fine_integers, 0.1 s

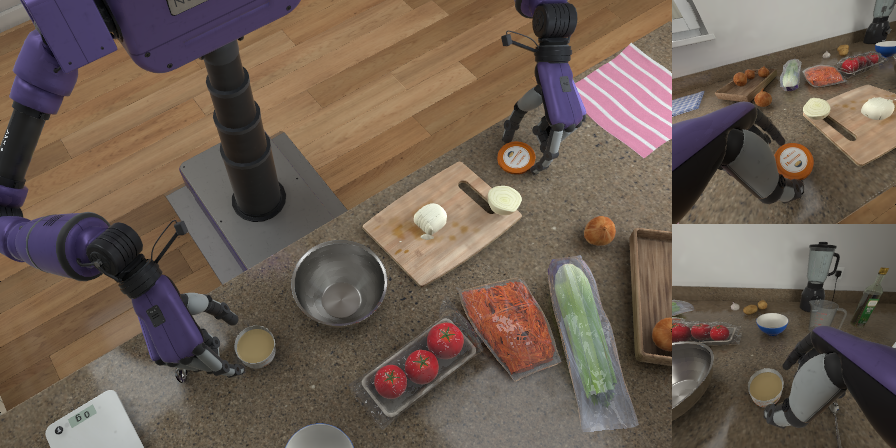R 779 -393 981, 20 49 -85, 93 -37 1, 62, tips 26 21 218, 26 141 219, 11 76 130, -17 71 115, -37 68 104. L 727 511 939, -4 -42 -91, -100 9 0, 63, tips 27 -22 218, 26 -143 219, 11 -79 109, -18 -75 98, -39 -73 90. Camera 1431 -453 2400, -47 25 -85, 55 83 -6
77942,-39316,98102,-22825,-15603,-6626,6195,2642,2070,21786,2595,14134,21945,1118,7636,13007,-1697,7055,11526,-3728,6828,10410,72692,51094,93901,18816,-20587,4112,6299,2673,-2193,21781,2607,-14299,21928,1094,-7924,10942,-1785,-7494,9825,-3888,-7317,8958

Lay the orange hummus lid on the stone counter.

77210,-40725,99682,-22229,-16614,-6420,4845,2642,2970,21786,2595,12934,21645,1121,7641,12939,-1701,7062,11522,-3698,6833,10397,72686,51100,93900,18829,-20589,4111,7758,2673,-993,21781,2607,-15299,21928,1094,-7824,11942,-1785,-7294,10525,-3688,-6817,9558
